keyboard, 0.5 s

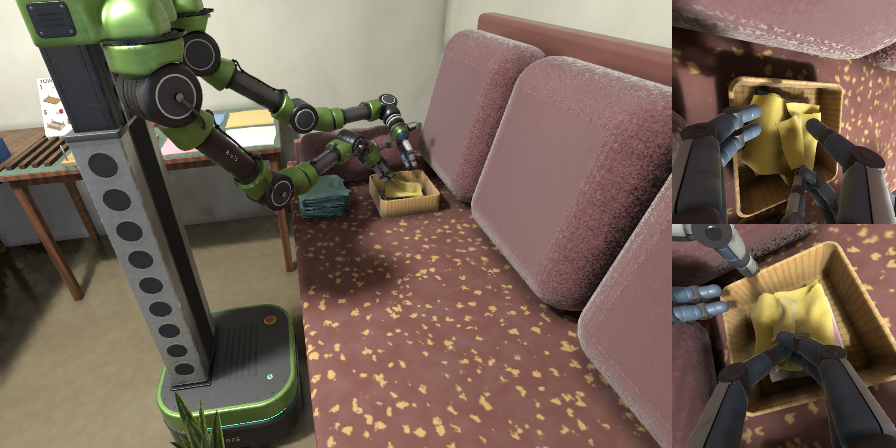R 162 651 1298, 61 79 8, -8 15 -99, 0, tips 0 0 143, 12 1 146, -12 9 146. L 245 631 1348, 35 87 -36, 5 -40 -92, 49, tips 0 33 145, 12 -33 146, -12 -33 146. Base. Camera 1454, -3 55 84, 100 5 0

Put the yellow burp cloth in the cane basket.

L> d4 f13 s33 i12 e9 j7 x18 thumb 0 1 2 index 0 1 1 middle 0 0 1
